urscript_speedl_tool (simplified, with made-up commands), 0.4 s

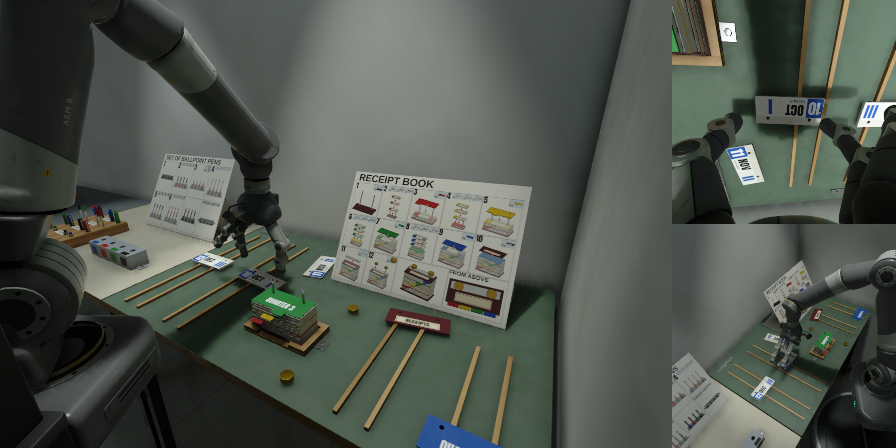R -203 363 756, -8 100 5, -84 -9 54, 102, tips 0 -67 176, 30 122 159, 0 59 179, -30 122 159. Base. Camera 449, -1 35 94, 100 3 0

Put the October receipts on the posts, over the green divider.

speedl(in_tool([-0.024, 0.033, 0.075, -0.04, -0.01, -0.01]), a=5)
rq_move(83)
set_thumb([0.000, 0.000, 0.000])
set_index([0.000, 0.000, 0.000])
set_middle([0.000, 0.006, -0.001])
set_ring([0.000, 0.004, -0.002])
set_base([0.000, 0.000, 0.000])
